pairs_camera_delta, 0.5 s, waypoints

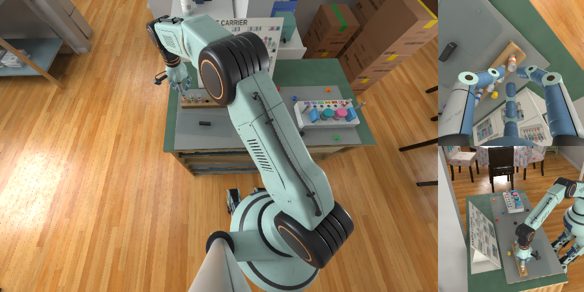R -173 -265 695, 1 36 93, -23 -91 35, 22, tips 0 -19 146, 16 9 146, -17 10 146. Base. Camera 1493, 0 -36 -93

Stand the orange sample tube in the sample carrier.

position x=-5 y=+2 z=+5 rotation rx=+0.1 ry=-0.5 rz=-0.4 grip=-1 thumb thumb_x=+0 thumb_y=+0 thumb_z=+0 index index_x=+0 index_y=+0 index_z=+0 middle middle_x=+0 middle_y=-1 middle_z=+0 | base forward=+0 left=+0 turn_left=+0.0
